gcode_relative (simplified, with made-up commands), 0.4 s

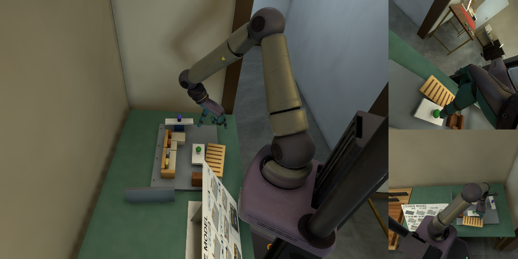R 372 -196 180, -8 17 -98, -92 -39 0, 71, tips 15 -12 123, 15 105 124, 6 43 75, -10 40 66, -22 39 60. Base. Camera 112 560 889, 31 -67 -68, -89 -45 4

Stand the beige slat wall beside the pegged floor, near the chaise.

G91 G1 X-7.3 Y-37.2 Z-51.7 A12.9 B5.2 C-2.8 S71.0
